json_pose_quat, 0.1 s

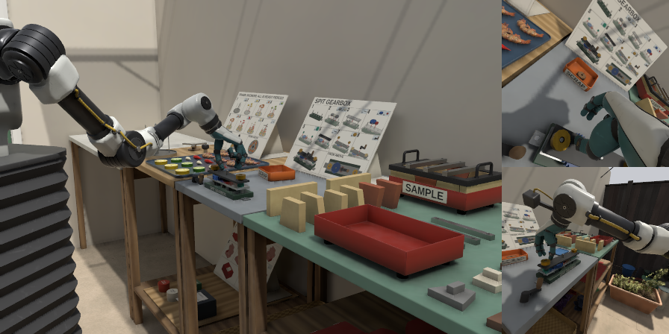R 621 -344 72, 0 0 -100, 74 -67 -1, 37, tips 15 24 124, 23 76 125, 6 77 126, -10 40 66, -21 39 59. Base. Camera -782 -1010 386, 90 38 -20, 38 -92 -1
{"arm": {"position": [0.621, -0.344, 0.072], "rotation": [0.003, -0.914, -0.405, 0.001], "gripper": 0.037, "thumb": [0.015, 0.024, 0.124], "index": [0.023, 0.076, 0.125], "middle": [0.006, 0.077, 0.126], "ring": [-0.010, 0.040, 0.066], "little": [-0.021, 0.039, 0.059]}, "base": [0.000, 0.000, 0.000]}

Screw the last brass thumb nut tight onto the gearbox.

{"arm": {"position": [0.618, -0.318, 0.072], "rotation": [0.001, -0.771, -0.637, -0.003], "gripper": 0.043, "thumb": [0.015, 0.018, 0.124], "index": [0.023, 0.075, 0.125], "middle": [0.006, 0.075, 0.126]}}
